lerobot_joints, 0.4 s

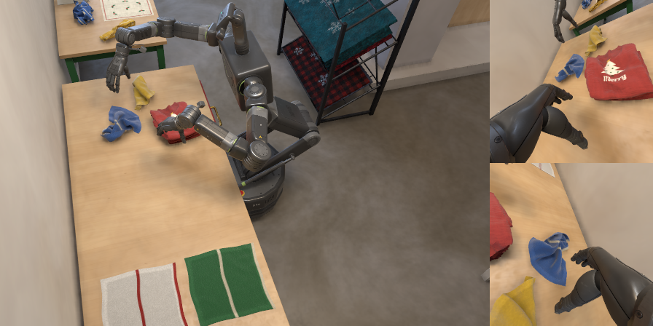R joints 93 37 -63 85 85 -75 -5, 605 -136 931, 0 0 -100, 65 76 0, 93, tips 15 -7 124, 21 101 125, 4 102 125, -13 102 122, -28 101 104. L joints 91 75 -61 118 102 -72 -6, 440 264 942, -1 0 -100, -64 76 0, 90, tips 15 5 125, 21 -97 127, 4 -104 125, -13 -102 122, -28 -100 105. Torso joints 174. Base. Camera 620 1544 2383, -23 -58 -78, -95 31 6
{"right_j1.pos": 93.0, "right_j2.pos": 37.4, "right_j3.pos": -63.3, "right_j4.pos": 84.7, "right_j5.pos": 84.7, "right_j6.pos": -74.8, "right_j7.pos": -4.8, "right_grip.pos": 97, "right_thumb_x.pos": 14.9, "right_thumb_y.pos": -7.3, "right_thumb_z.pos": 124.4, "right_index_x.pos": 20.7, "right_index_y.pos": 100.5, "right_index_z.pos": 125.4, "right_middle_x.pos": 4.2, "right_middle_y.pos": 101.9, "right_middle_z.pos": 125.0, "right_ring_x.pos": -12.7, "right_ring_y.pos": 102.3, "right_ring_z.pos": 121.6, "right_little_x.pos": -27.6, "right_little_y.pos": 101.2, "right_little_z.pos": 103.9, "left_j1.pos": 91.0, "left_j2.pos": 74.9, "left_j3.pos": -60.9, "left_j4.pos": 117.7, "left_j5.pos": 101.8, "left_j6.pos": -72.2, "left_j7.pos": -6.3, "left_grip.pos": 94, "left_thumb_x.pos": 15.2, "left_thumb_y.pos": 4.7, "left_thumb_z.pos": 125.0, "left_index_x.pos": 21.0, "left_index_y.pos": -97.1, "left_index_z.pos": 126.8, "left_middle_x.pos": 4.5, "left_middle_y.pos": -104.0, "left_middle_z.pos": 125.2, "left_ring_x.pos": -12.6, "left_ring_y.pos": -101.8, "left_ring_z.pos": 121.5, "left_little_x.pos": -27.6, "left_little_y.pos": -99.8, "left_little_z.pos": 104.7, "t1.pos": 173.8, "forward.pos": 0.0, "left.pos": 0.0, "turn_left.pos": 0.0}

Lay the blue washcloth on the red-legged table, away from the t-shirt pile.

{"right_j1.pos": 92.5, "right_j2.pos": 34.0, "right_j3.pos": -62.2, "right_j4.pos": 76.8, "right_j5.pos": 89.4, "right_j6.pos": -76.0, "right_j7.pos": -18.5, "right_grip.pos": 87, "right_thumb_x.pos": 14.9, "right_thumb_y.pos": -0.6, "right_thumb_z.pos": 124.9, "right_index_x.pos": 20.7, "right_index_y.pos": 95.0, "right_index_z.pos": 125.7, "right_middle_x.pos": 4.2, "right_middle_y.pos": 94.6, "right_middle_z.pos": 125.7, "right_ring_x.pos": -12.6, "right_ring_y.pos": 93.9, "right_ring_z.pos": 121.6, "right_little_x.pos": -27.6, "right_little_y.pos": 98.6, "right_little_z.pos": 104.8, "left_j1.pos": 91.8, "left_j2.pos": 61.4, "left_j3.pos": -61.9, "left_j4.pos": 110.4, "left_j5.pos": 99.4, "left_j6.pos": -74.5, "left_j7.pos": -9.5, "left_grip.pos": 85, "left_thumb_x.pos": 15.3, "left_thumb_y.pos": 1.4, "left_thumb_z.pos": 124.5, "left_index_x.pos": 20.9, "left_index_y.pos": -91.5, "left_index_z.pos": 125.0, "left_middle_x.pos": 3.5, "left_middle_y.pos": -94.9, "left_middle_z.pos": 125.2, "left_ring_x.pos": -12.5, "left_ring_y.pos": -94.8, "left_ring_z.pos": 121.5, "left_little_x.pos": -27.6, "left_little_y.pos": -95.8, "left_little_z.pos": 106.7, "t1.pos": 173.8, "forward.pos": 0.0, "left.pos": -0.1, "turn_left.pos": 0.0}
